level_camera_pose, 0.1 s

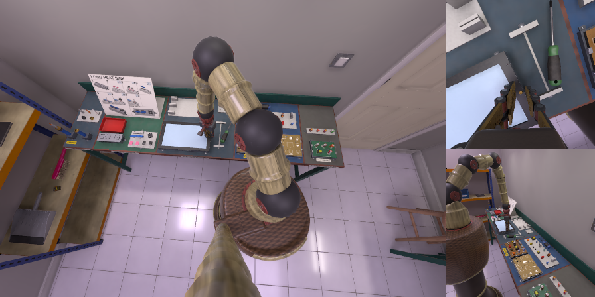R -84 1013 484, 1 100 0, 90 -1 -44, 23. Base. Camera 1053, 0 93 36, 100 0 0
R479753371501600500590499456023 B500500500

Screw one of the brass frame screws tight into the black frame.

R478753371501600501600499506023
